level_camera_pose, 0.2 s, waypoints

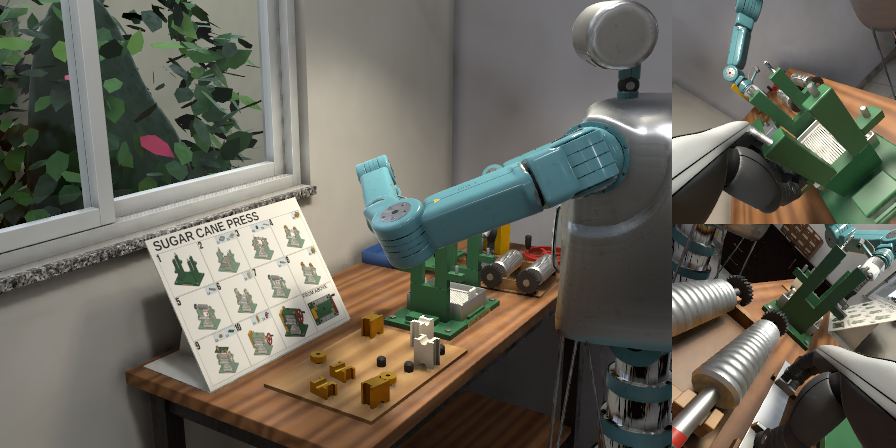R 367 615 1882, 0 100 0, -59 0 -80, 63, tips 15 7 124, 21 85 125, 4 85 125. L 139 499 1583, -4 100 3, -59 0 -81, 8, tips 15 -35 124, 22 -57 125, 4 -59 125. Base. Camera 647, -1 26 97, 100 2 0
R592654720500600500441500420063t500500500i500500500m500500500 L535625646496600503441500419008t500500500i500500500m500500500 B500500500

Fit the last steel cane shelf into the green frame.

R592651720500600500441500420048t501516499i500491499m500493499 L535624646496600503441500419000t501493498i499504499m500502499
